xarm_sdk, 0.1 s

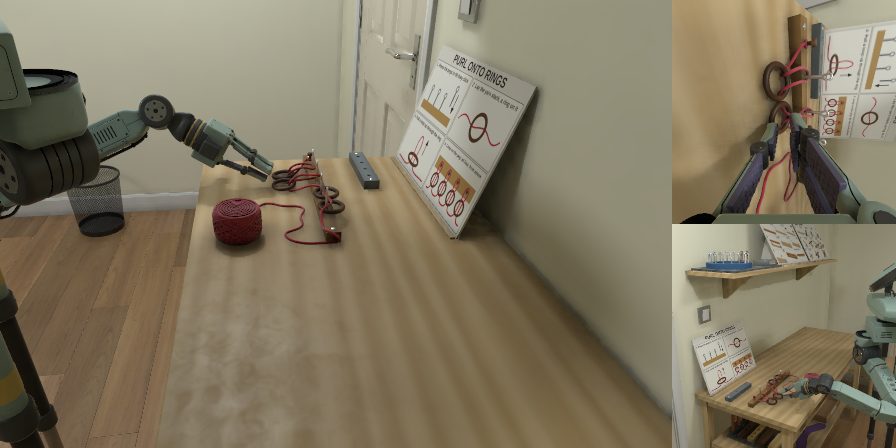R 637 150 41, 71 -49 -50, 41 -29 87, 15. Base. Camera 194 -746 462, 51 71 -49, 82 -57 4
arm.set_servo_cartesian([637.1, 150.4, 41.2, 120.0, -0.2, 55.1])
arm.set_gripper_position(106)
base.move(0.0, 0.0, 0.0)

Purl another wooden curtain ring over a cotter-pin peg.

arm.set_servo_cartesian([635.7, 151.5, 60.3, 127.5, 0.2, 55.1])
base.move(0.0, 0.1, 0.0)
